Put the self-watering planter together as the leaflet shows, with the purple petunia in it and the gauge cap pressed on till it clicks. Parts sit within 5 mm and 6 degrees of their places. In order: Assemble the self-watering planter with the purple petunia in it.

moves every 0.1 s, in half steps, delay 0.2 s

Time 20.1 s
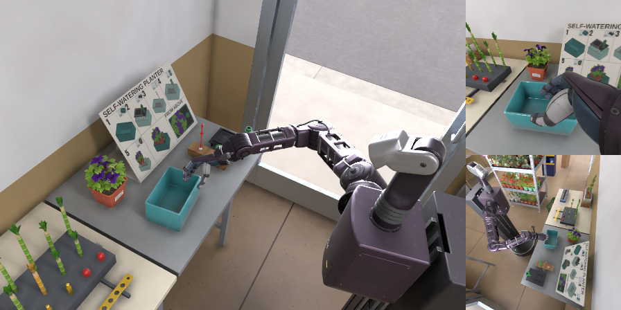C544 R495730456467576444414500551040t512513605i518565606m503566605r490566603l477568592e595693484

R554498558501534498500
R556498563501538498500
R554498562501538498500
R554498562501538496500
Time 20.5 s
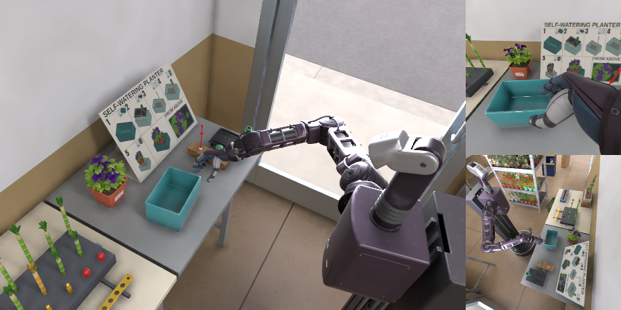C544 R503730467457577452426501568048t512509605i518569606m503569605r490570603l477572592e604689486

R554500562501538496500
R556500565501538496500
R554498562501536498500
R554498564501538498500
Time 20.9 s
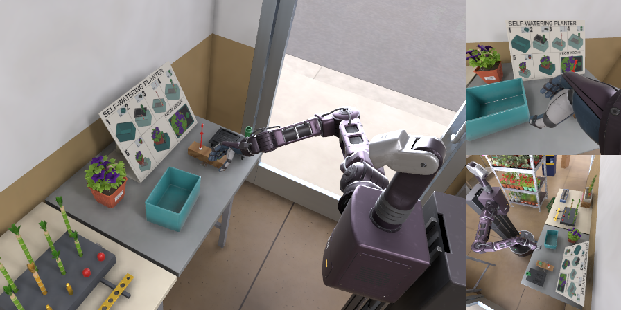C544 R514730481447578465447502585048t512509605i518570606m503569605r490570602l477572592e613680487

R554498562501538496500
R554500562501538496500
R554500562501538496500
R552500564501538496500
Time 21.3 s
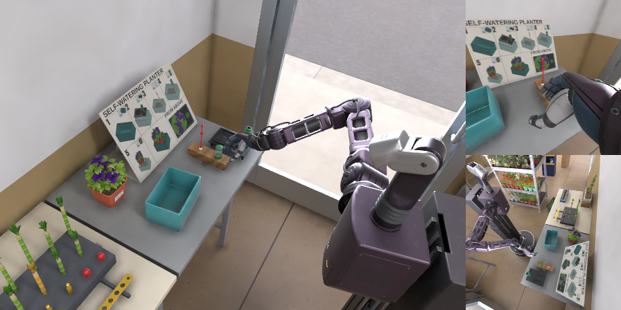C544 R526730495442579481471502596048t512509605i518570606m503569605r490570602l477572592e619670487

R552498564501536496500
R552498564501538498500
R554498564501538498500
R552498562501538496500
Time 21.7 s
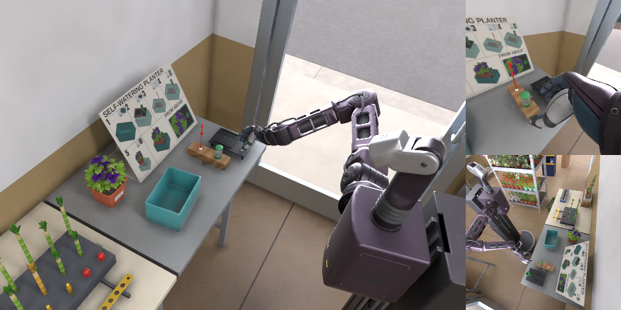C544 R537730509440580497497502600048t512509605i518570606m503569605r490570602l477572592e622663486

R552500562501538496500
R550500563501538496500
R548498563501536496500
R539498549501530496500
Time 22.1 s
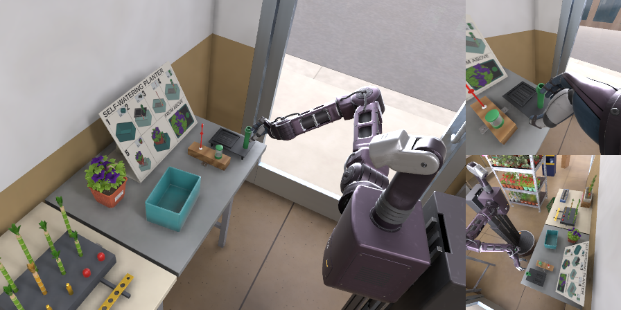C544 R548730522443581512524502597048t512509605i518570606m503569605r490570602l477572592e623659485

R529498534501522498500
R516500517501512498500
hold
hold
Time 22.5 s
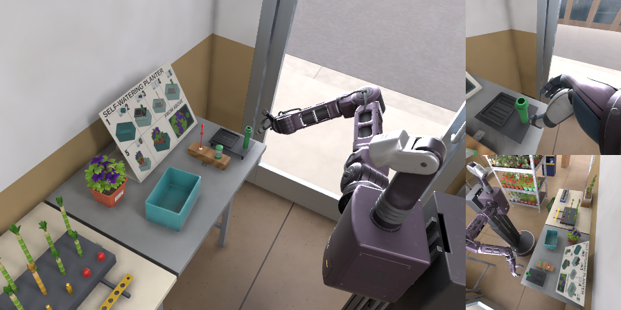C544 R555729532447582523542501591048t512509605i518570606m503569605r490570602l477572592e624658485

R499498498
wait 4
R499500498
hold
hold
hold
R489510503
R477520508
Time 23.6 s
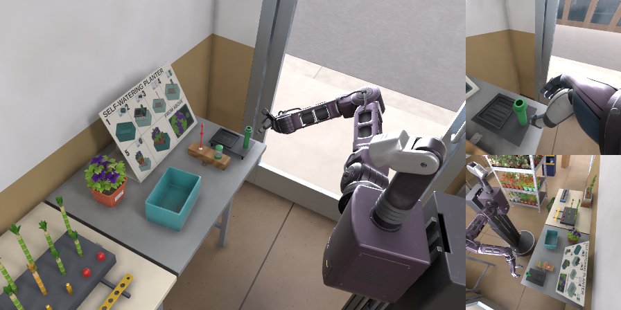C544 R556730533448582524542501591048t512509605i518570606m503569605r490570602l477572592e623659485

R467532511
R463536512t500502500m500499500r500498500l500498500
R463536512t501507500i500498500m500498500
R466532510t500505500i500496500m500495500r500495500l500496500
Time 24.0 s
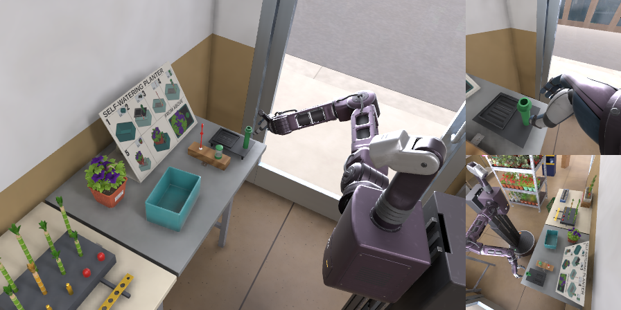C544 R552733534448582523542501591048t512509605i518570606m503569605r490570603l477572592e621665487

R475526507t500504500i500496500l500496500
R482518505t500502500i500499500m500499500
R489510503t500508499i500496499m500498499
Rt500502500i500497500
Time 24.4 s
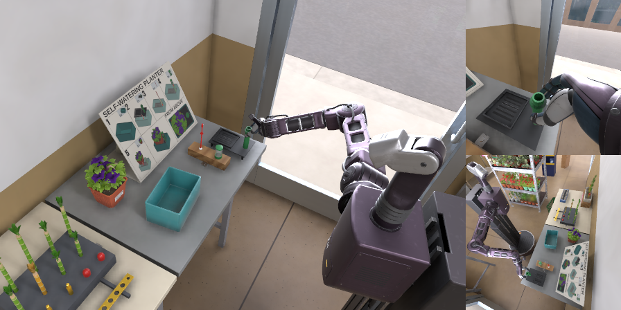C544 R545740537448582523542501591040t513514605i518566606m503565605r490566603l477568592e617676487

Rt500499500i500498500m500499500
Rt500503500i500496500m500496500r500495500l500496500
Ri500495500
Rt500504500i500495500m500495500r500494500l500496500
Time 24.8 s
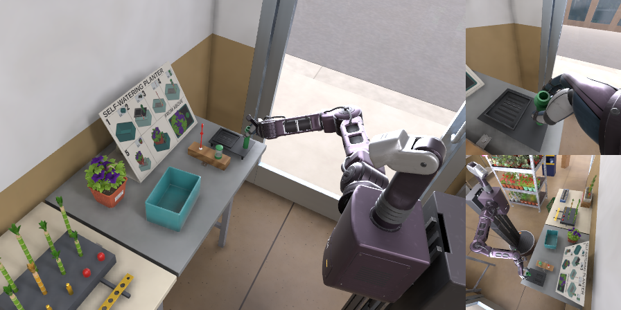C544 R544742538448582524542501591034t513517604i518563605m503564605r490565603l477566592e615679487

Rt500503500i500495500m500496500r500494500l500496500
Rt500503500i500495500m500496500r500494500l500496500
Rt500503500i500495500m500496500r500494500l500496500
Rt500504500i500495500m500496500r500494500l500495500
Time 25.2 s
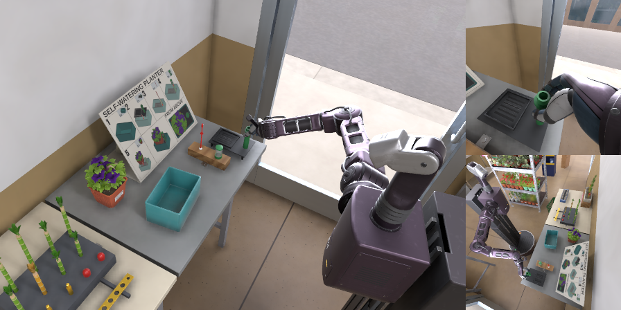C544 R544742538448582524542501591025t513521604i518558605m503559605r490559603l477562592e615679487

Ri500495500m500496500r500494500l500495500
Rt500499500i500494500m500495500r500494500l500494500
Rt500503499i500498499m501500500r500498499l500495500
Rt501510497i499496498m500500499
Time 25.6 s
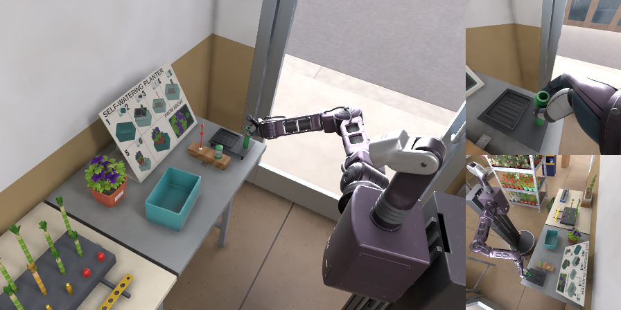C544 R544742538448582524542501591018t513524605i518553606m503555605r490551603l477556592e615679487

Rt502518495i499495498m500500499
Rt501515496i499494498m500497499
Rt501511497r500499500l500499500
R501496498t501507498i500494498
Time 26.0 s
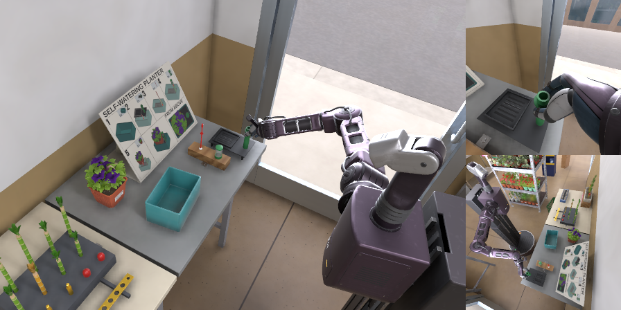C544 R544742538448582524542501591016t513525604i518552605m503555605r490549602l477551592e615679487

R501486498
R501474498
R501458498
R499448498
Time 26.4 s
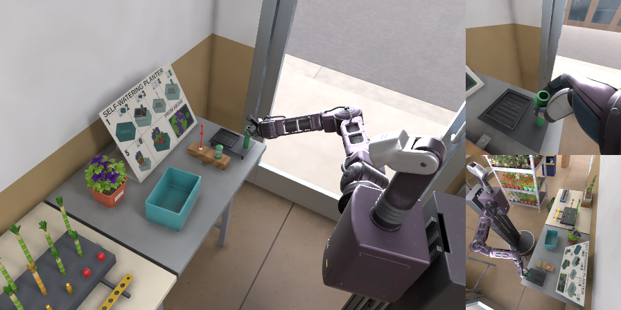C544 R544741538448582524542501591015t513525604i518552605m503555605r490548602l477550592e616678487

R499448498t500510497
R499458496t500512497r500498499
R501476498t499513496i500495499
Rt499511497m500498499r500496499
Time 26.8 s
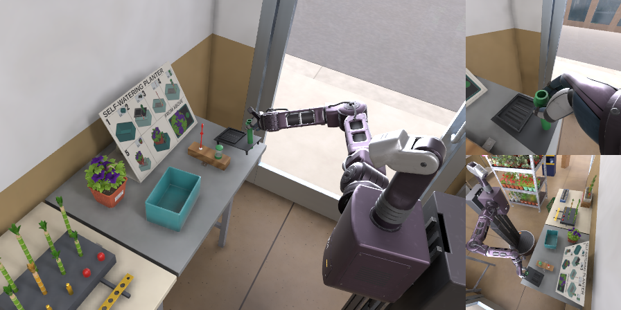C544 R544732537448582524542501591014t514526604i518550604m503553605r490549602l477550592e617673487

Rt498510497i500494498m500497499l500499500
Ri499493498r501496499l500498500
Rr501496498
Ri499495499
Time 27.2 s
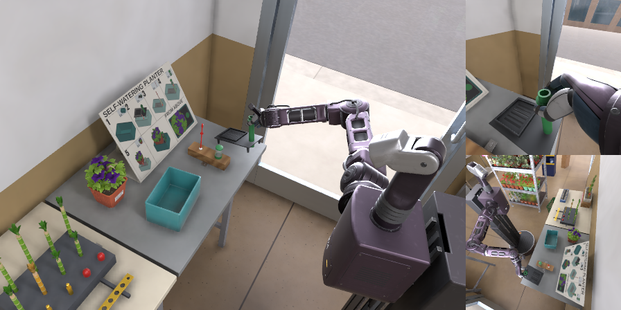C544 R544729538448582524542501591010t514529603i518550605m503552604r489549602l477550592e618672487

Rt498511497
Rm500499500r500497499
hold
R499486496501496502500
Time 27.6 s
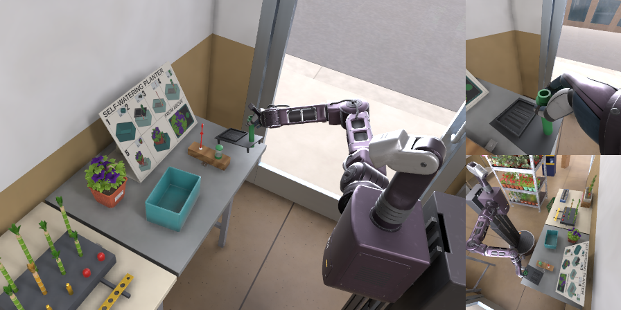C544 R544729538448582524542501591010t514528604i517549605m503551604r490549601l477548592e618672487

R496464493501486504500
R491438489501476504500
R488418484500466506500
R486406483502462507500
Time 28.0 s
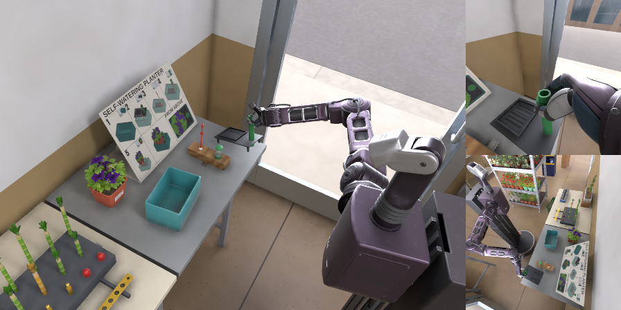C544 R543727537446581522539501592010t514528604i517550605m503551605r489549602l477548592e619669487

R487404481502460507500t497511496i500494498e530440484
R483406480502460509500
R481412480500460508500
R475422474500460508500
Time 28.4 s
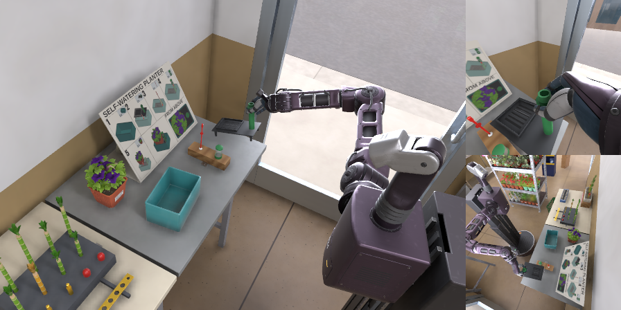C544 R541711534440579510518501598010t514528604i517550605m503551605r489549602l477548592e625656485

R467434465502460507500
R459452456502460507500
R451468448502460509500
R443482439502460509500
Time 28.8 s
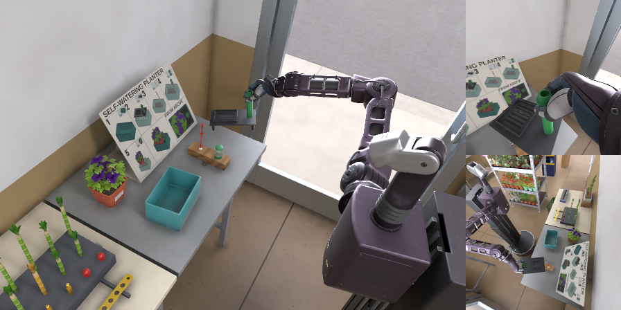C544 R535693528435575491487501599010t513528604i517549605m503551605r489549602l477548592e628648482

R439492433502460509500
R435498430500460506500
R432500427500460506500
R432500427502460509500
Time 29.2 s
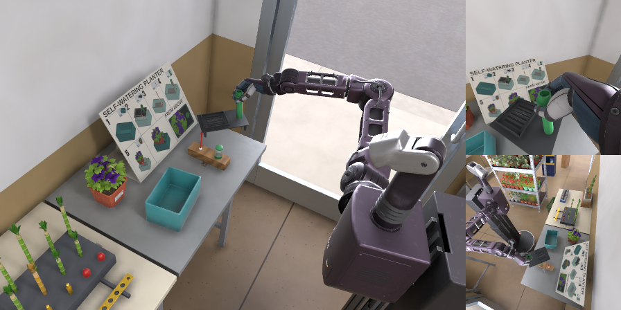C544 R526688518436573476463498593010t513528604i517549605m503551605r489549602l477548592e625652484

R431500425502460509500t498510497m500498499r501495498
R432502427500460508500
R433504430500460508500
R435510432502460509500
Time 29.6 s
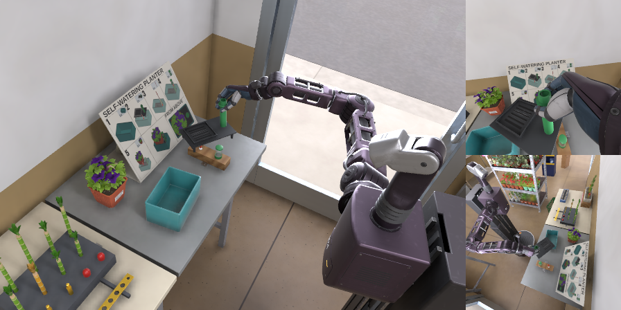C544 R513688503441570459438495579010t513528604i517549605m503551605r489549602l477548592e616671488

R439520433502460509500
R443534439502462507500
R448548443502460507500
R452558450502460509500
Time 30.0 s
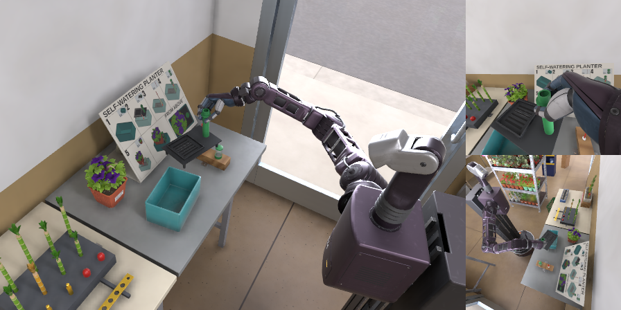C544 R499690489452567444419491558010t512528604i517549605m503551604r489549601l477548592e599688486

R456568451500460508500
R461570457500466506500
R469564464502472507500
R480550475503482505500
